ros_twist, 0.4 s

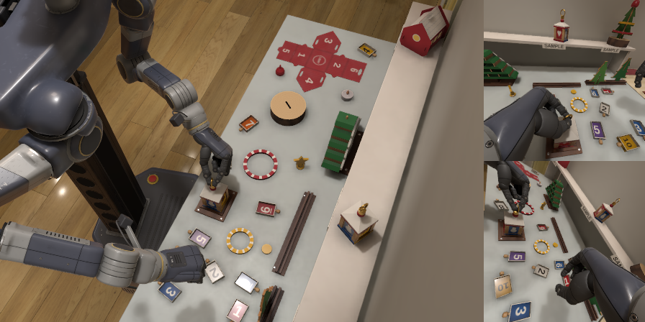R 329 -361 152, 0 0 -100, 83 55 0, 8, tips 15 30 124, 16 62 125, 6 44 74, -10 40 66, -21 39 60. L 321 -109 117, -3 -66 -75, -100 3 1, 0, tips 16 -40 124, 18 -53 125, 6 -44 71, -10 -40 63, -21 -39 57. Base. Camera 566 -665 1208, -14 49 -86, 98 21 -4

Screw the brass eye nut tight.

right_twist: {linear: {x: 0.001, y: 0.000, z: 0.000}, angular: {x: 0.00, y: 0.00, z: 0.00}}
right_gripper: {position: 0.007}
right_thumb: {thumb_x: 0.000, thumb_y: 0.000, thumb_z: 0.000}
right_index: {index_x: 0.000, index_y: 0.000, index_z: 0.000}
right_middle: {middle_x: 0.000, middle_y: 0.000, middle_z: 0.000}
right_ring: {ring_x: 0.000, ring_y: 0.000, ring_z: 0.000}
right_little: {little_x: 0.000, little_y: 0.000, little_z: 0.000}
left_twist: {linear: {x: 0.004, y: -0.006, z: -0.001}, angular: {x: -0.01, y: 0.00, z: -1.44}}
left_gripper: {position: 0.000}
left_thumb: {thumb_x: 0.001, thumb_y: 0.005, thumb_z: 0.002}
left_index: {index_x: -0.001, index_y: -0.005, index_z: 0.004}
left_middle: {middle_x: 0.000, middle_y: 0.000, middle_z: -0.010}
left_ring: {ring_x: 0.000, ring_y: 0.000, ring_z: -0.007}
left_little: {little_x: -0.001, little_y: -0.001, little_z: -0.006}
cmd_vel: {linear: {x: 0.000, y: 0.000}, angular: {z: 0.000}}
